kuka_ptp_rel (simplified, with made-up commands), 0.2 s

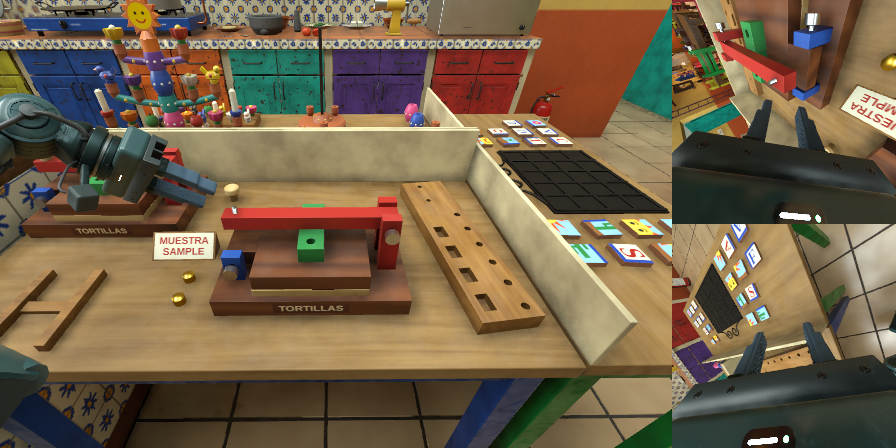R joints 116 68 -89 122 -97 92 139, 447 -299 230, 51 -9 -85, -86 -8 -51, 52. L joints 73 96 -70 107 -48 55 11, 439 373 157, 50 -62 -61, 1 70 -71, 34. Torso joints 244. Base. Head 20 38. Camera 110 30 425, 74 27 -61, 34 -94 0

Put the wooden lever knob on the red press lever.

SET_base({forward -4.8, left 28.7, turn_left -2.89})
